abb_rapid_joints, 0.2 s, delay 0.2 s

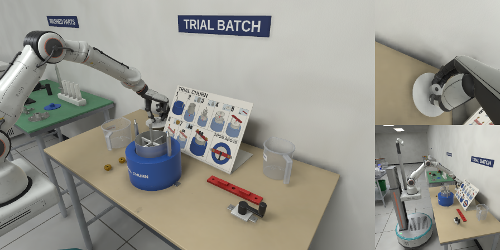R joints -7 42 82 -40 29 40, 820 59 67, 0 0 -100, 96 -26 0, 28, tips 21 43 177, 34 92 178, 9 92 178, -14 58 81, -31 59 73. Torso joints 458. Base. Camera -45 -884 641, 69 58 -44, 63 -78 -3
MoveAbsJ [-6.6,42.0,81.7,-39.5,28.9,40.2], vmax, fine, tool0;
g_MoveTo 27.8;
Set_thumb [21.4,42.8,176.5];
Set_index [34.3,91.6,178.5];
Set_middle [9.2,92.1,177.9];
Set_ring [-14.2,58.4,81.2];
Set_little [-30.7,58.6,73.5];
Set_torso [458.1];
Set_base [0.0,0.0,0.0];

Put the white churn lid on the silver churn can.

MoveAbsJ [-5.9,34.8,79.4,-31.0,37.5,24.2], vmax, fine, tool0;
g_MoveTo 12.9;
Set_thumb [23.2,57.8,172.5];
Set_index [32.8,83.5,176.4];
Set_middle [8.9,86.1,175.7];
Set_ring [-14.5,60.8,79.4];
Set_little [-30.3,59.1,72.4];
Set_base [0.0,0.1,0.0];
